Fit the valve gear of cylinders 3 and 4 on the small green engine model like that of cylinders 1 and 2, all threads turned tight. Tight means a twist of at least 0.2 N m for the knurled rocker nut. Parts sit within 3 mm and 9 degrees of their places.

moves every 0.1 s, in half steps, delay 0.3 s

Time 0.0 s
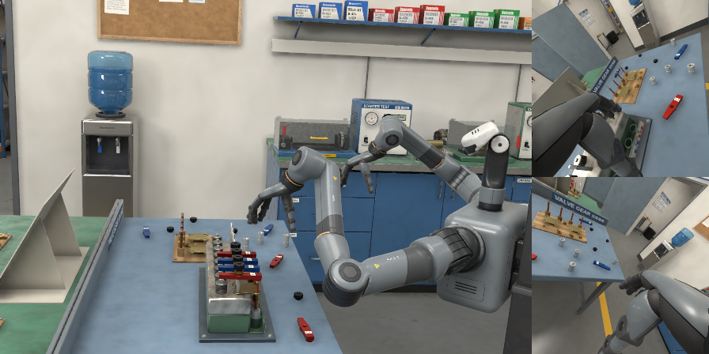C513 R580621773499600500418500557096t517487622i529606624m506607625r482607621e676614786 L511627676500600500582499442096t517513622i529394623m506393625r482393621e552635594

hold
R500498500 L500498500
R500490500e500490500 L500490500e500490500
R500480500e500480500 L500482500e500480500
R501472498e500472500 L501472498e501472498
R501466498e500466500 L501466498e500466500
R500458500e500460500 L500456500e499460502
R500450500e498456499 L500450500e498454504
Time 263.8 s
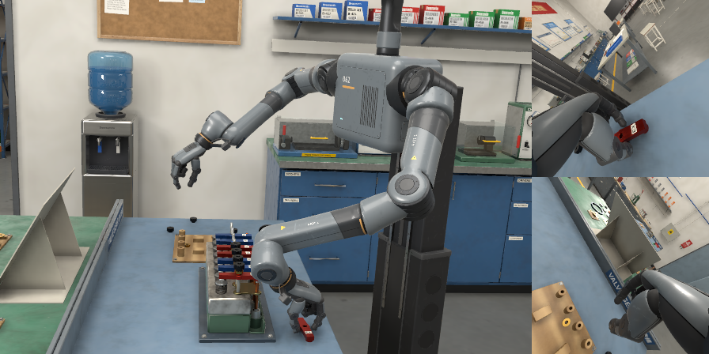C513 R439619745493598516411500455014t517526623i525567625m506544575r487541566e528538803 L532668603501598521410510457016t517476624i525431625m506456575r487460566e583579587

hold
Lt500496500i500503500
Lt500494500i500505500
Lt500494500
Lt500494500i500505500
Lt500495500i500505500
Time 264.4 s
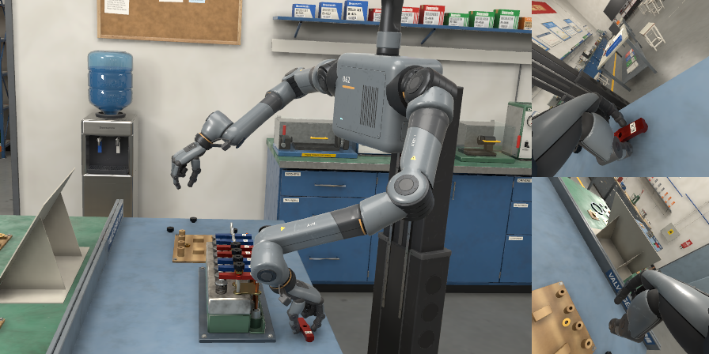C513 R439619745493598516411500455014t517526623i525567625m506544575r487541566e528538803 L531668603501598521410510457014t517475624i525433625m506456575r487460566e582579588

Lt500499499i500501499
Lt501495498i500505498m500500499r500500499
Lt501491497i499508497m500500497r500500497
L500498500t501490497i499509497
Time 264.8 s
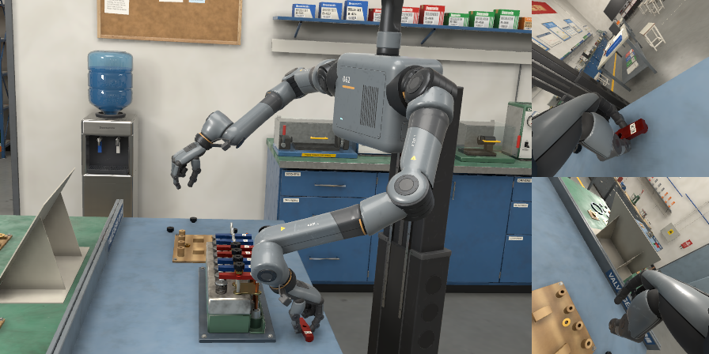C513 R439619745493598516411500455014t517526623i525567625m506544575r487541566e528538803 L532668603501598521410510457007t516470624i525437625m506456575r487460566e582579588

L500490500m500500497r500500497
L502480501m500500497r500500497
L502462501m500500497
L500446500t502492498m500500497r500500497
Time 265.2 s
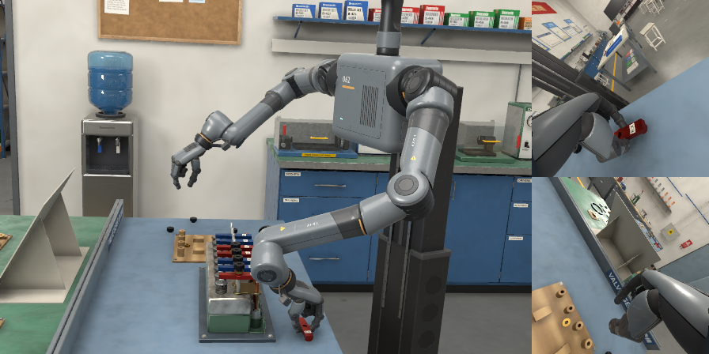C513 R439619745493598516411500455014t517526623i525567625m506544575r487541566e528538803 L532668603501598521410510457006t516469623i525437624m506456573r487460564e582579588

L498426499e520470465
L500412500m500500497r500499497e514452454
L498404504e507440450
L495406511e500438455
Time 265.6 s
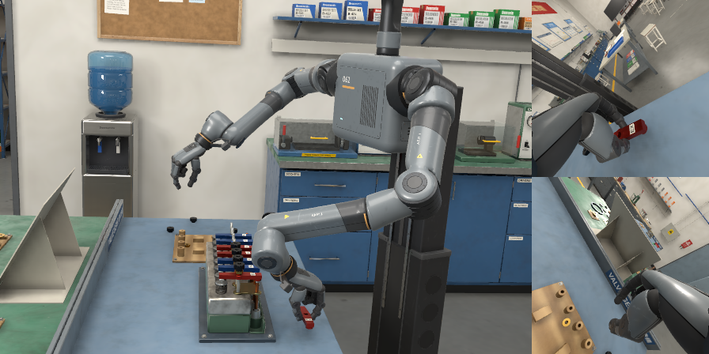C513 R439619745493598516411500455014t517526623i525567625m506544575r487541566e528538803 L532658603501598520410510457006t516469623i525438624m506456569r487460560e586577585

L487420521503496499500m500500497r500499498e492448467
L482434531503490499500e491468482
L476450539501480498500
L472464546500470500500t503491498m500499499r500499500
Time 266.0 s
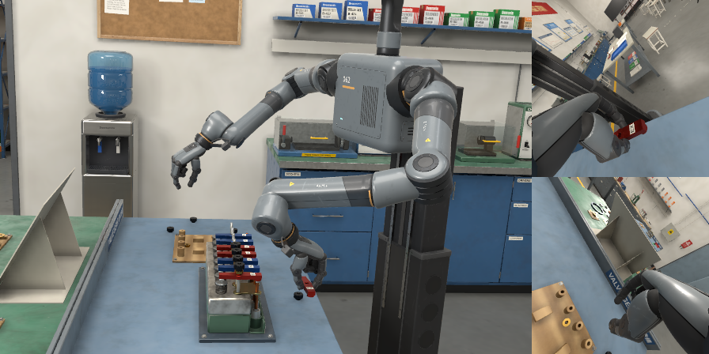C513 R439619745493598516411500455014t517526623i525567625m506544575r487541566e528538803 L531638605500598520410509457006t516469623i525438624m506456566r487459558e588565574

L468474555502464501500
L463482560502464501500
L461486565501464498500
L460488567500464500500
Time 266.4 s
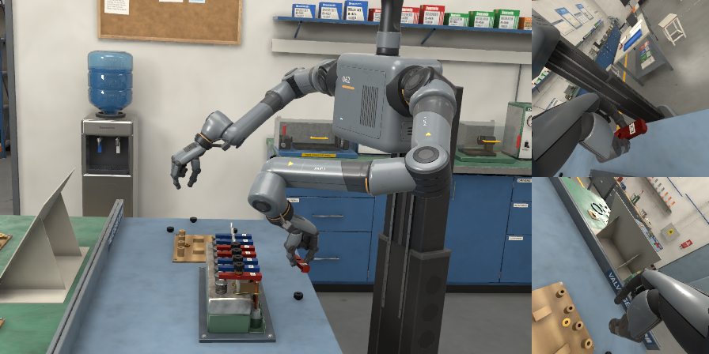C513 R439619745493598516411501455014t517526623i525567625m506544575r487541566e528538803 L525628614497598520419509442006t516469623i525438624m506456564r486457557e586562572

L459488569502464501500
L459488569502464501500
L459488569502464501500
L459488569501464503500
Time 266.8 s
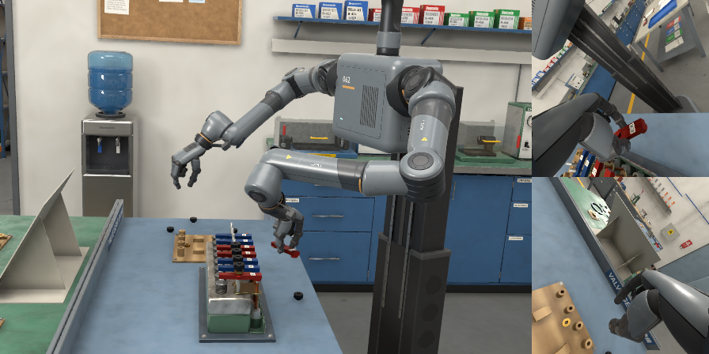C513 R439619745493598516411500455014t517526623i525567625m506544575r487541566e528538803 L517626628492598518438509422006t517469623i525438624m506455564r486457557e584565575

L460488567499464502500
L459488569500464500500e482514518
L459488569502464501500
L458488566501464503500
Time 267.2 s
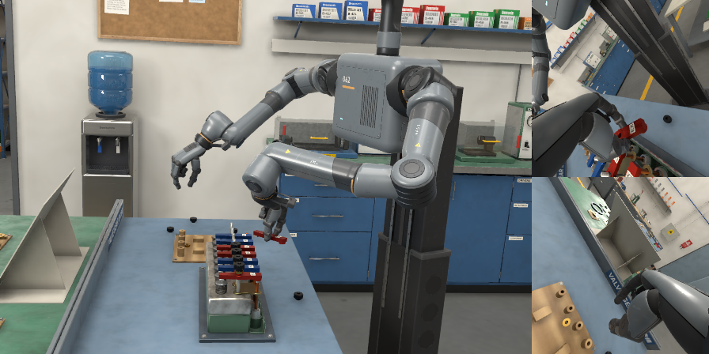C513 R439619745493598516411500455014t517526623i525567625m506544575r487541566e528538803 L507623643487598516462510408006t517469623i525438624m506455564r486457557e581570579

L459488569499464502500
L459488569499464502500
L459488569502464501500
L459488569502464501500
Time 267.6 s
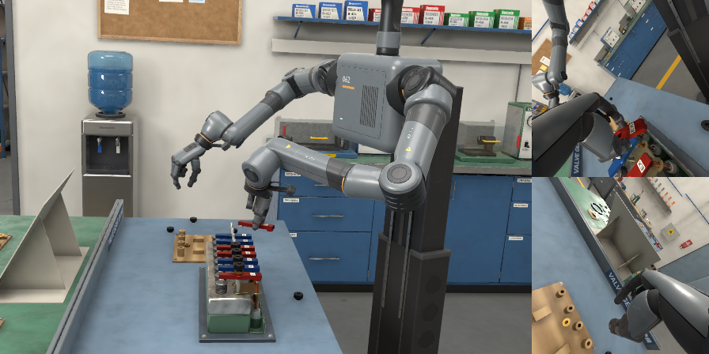C513 R439619745493598516411501455014t517526623i525567625m506544575r487541566e528538803 L498621658483598512488510401006t517469623i525438624m506455564r486457557e577573584

L459488569499464502500
L461492565499466502500
L468502555499470502500
L476516539499478502500
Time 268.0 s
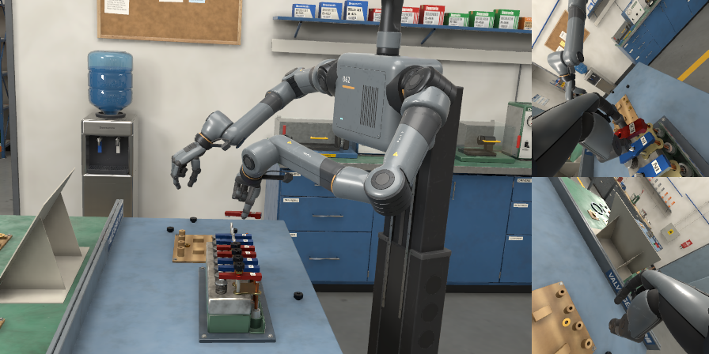C513 R439619745493598516411500455014t517526623i525567625m506544575r487541566e528538803 L489618673481598507515510402006t517469623i525438624m506455564r486457557e571578592

L487530521499488502500
L497538505
L501530498
L501518498
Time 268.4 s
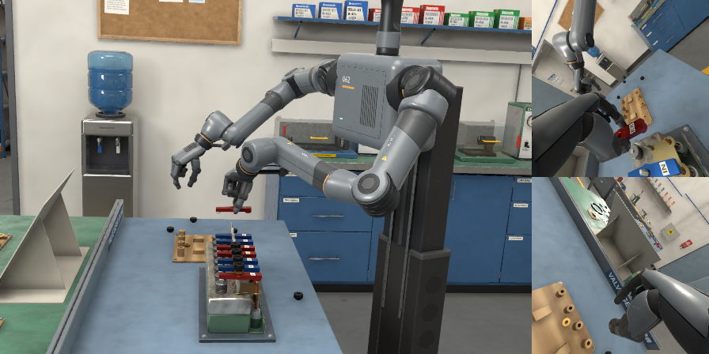C513 R439619745493598516411500455014t517526623i525567625m506544575r487541566e528538803 L482619684480598503534510406006t517469623i525438624m506455564r486457557e566583603

L500508500
hold
hold
hold
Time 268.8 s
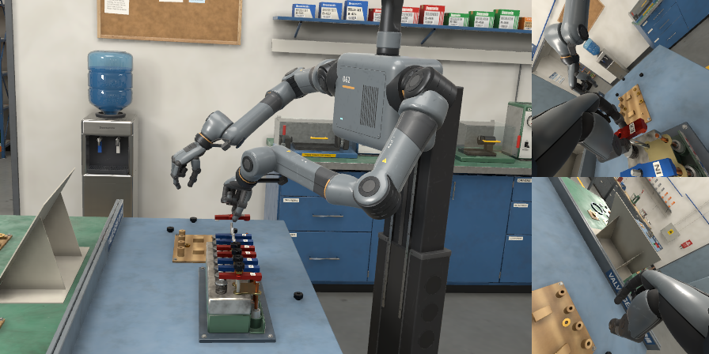C513 R439619745493598516411500455014t517526623i525567625m506544575r487541566e528538803 L482625684480598503535510407006t517469623i525438624m506455564r486457557e567584605

L501500498
hold
hold
hold
L503504499498498504500
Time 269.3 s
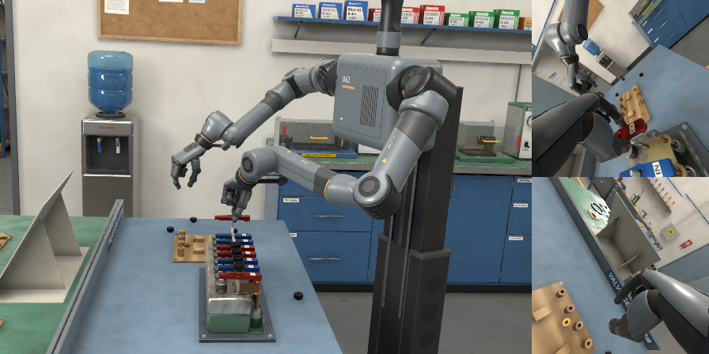C513 R439619745493598516411500455014t517526623i525567625m506544575r487541566e528538803 L482625684479598503535510407006t517469623i525438624m506455564r486457557e567584605

L505508498496496507500
L505510498
L503512499
L501516498
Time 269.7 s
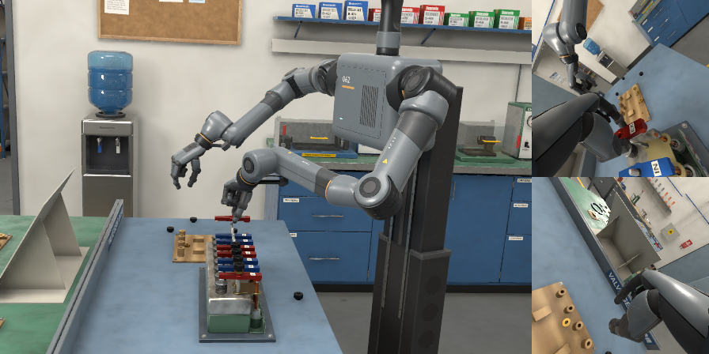C513 R439619745493598516411501455014t517526623i525567625m506544575r487541566e528538803 L482626684478597501535509407006t517469623i525438624m506455564r486457557e568585605

L500518500
L500526500
L500530500
L500524500
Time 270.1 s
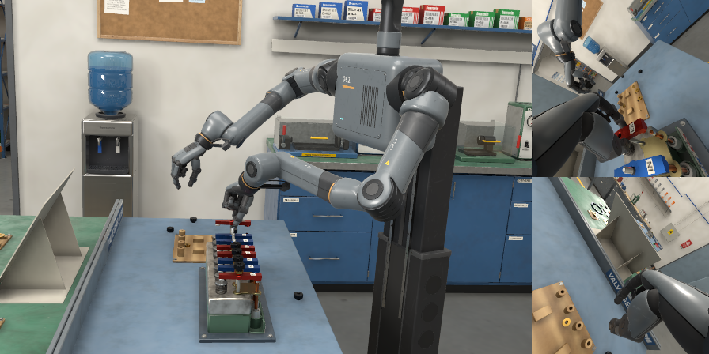C513 R439619745493598516411500455014t517526623i525567625m506544575r487541566e528538803 L483629684476597501536509407006t517469623i525438624m506455564r486457557e570586605

L500514500
L502506501
hold
hold
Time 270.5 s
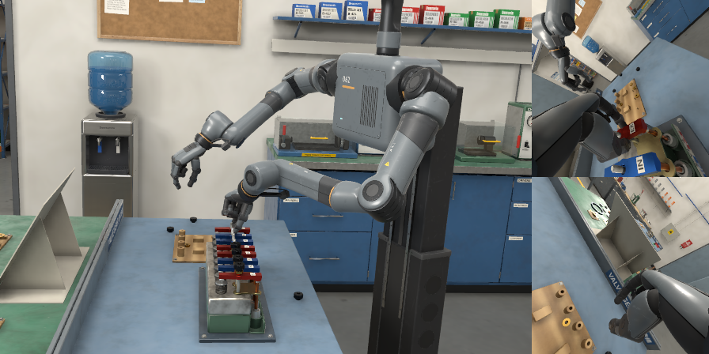C513 R439619745493598516411500455014t517526623i525567625m506544575r487541566e528538803 L483634684476597501536509407006t517469623i525438624m506455564r486457557e571587606

Lt501493498i499507498
Lt501498500i500502500
Lt500501500i500499500
Lt500501500i500499500
Lt500502500i500498500
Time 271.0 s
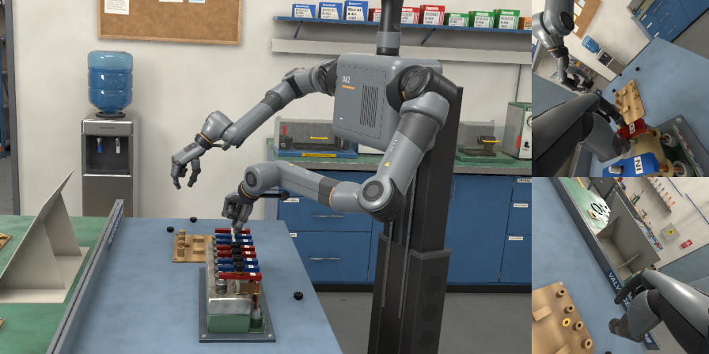C513 R439619745493598516411500455014t517526623i525567625m506544575r487541566e528538803 L483635684476597501536509407006t517469623i525438624m506455564r486457557e571587606

Lt500502500i500498500
hold
Lt500502500m500501503r500501502
Lt500502500i500499500m500501507r500502506
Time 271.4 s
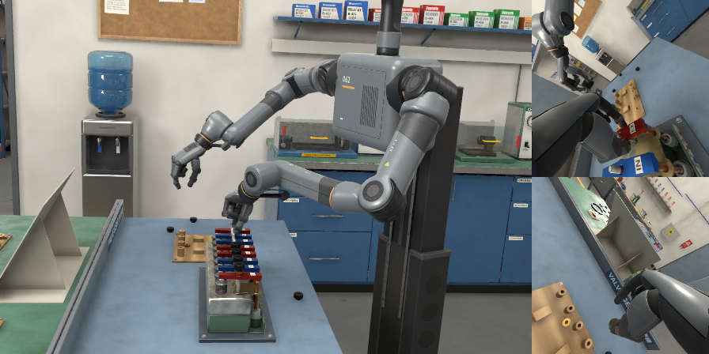C513 R439619745493598516411500455014t517526623i525567625m506544575r487541566e528538803 L483635684476597501536509407009t516471623i525436625m506455564r486457557e571587606

L503492499m500502507r500503507
L504482500i500499500m500500506r500501506
L509466500m500500505r500500504
L511452501r500500503
